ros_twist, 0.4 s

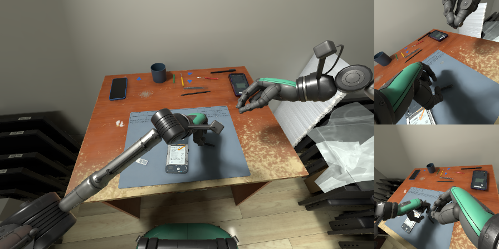R 455 -154 935, -27 73 -62, 96 21 -17, 0, tips 15 37 124, 20 50 123, 4 49 122, -9 33 67, -19 34 62. L 436 -59 804, -7 -32 -95, -97 25 -2, 6, tips 18 -32 106, 18 -63 108, 7 -43 74, -10 -40 66, -21 -39 59. Base. Head 0 44. Camera 148 0 1258, 60 0 -80, 0 -100 0

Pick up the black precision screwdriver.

right_twist: {linear: {x: 0.000, y: 0.000, z: 0.000}, angular: {x: 0.00, y: 0.00, z: 0.00}}
right_gripper: {position: 0.000}
right_thumb: {thumb_x: 0.000, thumb_y: 0.000, thumb_z: 0.000}
right_index: {index_x: 0.000, index_y: 0.000, index_z: 0.000}
right_middle: {middle_x: 0.000, middle_y: 0.000, middle_z: 0.000}
right_ring: {ring_x: 0.000, ring_y: 0.000, ring_z: 0.000}
right_little: {little_x: 0.000, little_y: 0.000, little_z: 0.000}
left_twist: {linear: {x: -0.002, y: -0.003, z: -0.052}, angular: {x: 0.11, y: 0.00, z: -0.04}}
left_gripper: {position: 0.007}
left_thumb: {thumb_x: 0.000, thumb_y: 0.000, thumb_z: 0.000}
left_index: {index_x: 0.000, index_y: 0.000, index_z: 0.000}
left_middle: {middle_x: 0.000, middle_y: 0.000, middle_z: 0.000}
left_ring: {ring_x: 0.000, ring_y: 0.000, ring_z: 0.000}
left_little: {little_x: 0.000, little_y: 0.000, little_z: 0.000}
cmd_vel: {linear: {x: 0.000, y: 0.000}, angular: {z: 0.000}}
head: {pan: 0.00, tilt: 0.00}
